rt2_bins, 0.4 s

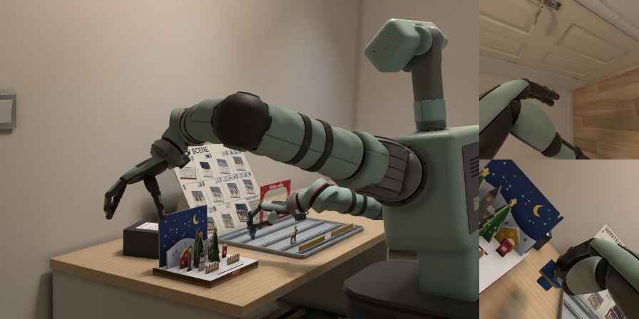R 545 -152 85, 45 6 -89, 89 10 45, 0, tips 17 53 95, 18 62 105, 3 62 106. L 478 431 232, -23 29 -93, -73 -68 -3, 81, tips 13 10 103, 18 -89 104, 3 -90 105. Base. Camera -348 1404 508, 52 -84 -13, -85 -53 4

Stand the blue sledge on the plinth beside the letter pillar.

0 135 192 116 127 126 133 255 128 128 128 128 128 128 128 128 128 128 128 128 128 128 128 0 128 128 128 128 128 128 128 128 128 128 128 128
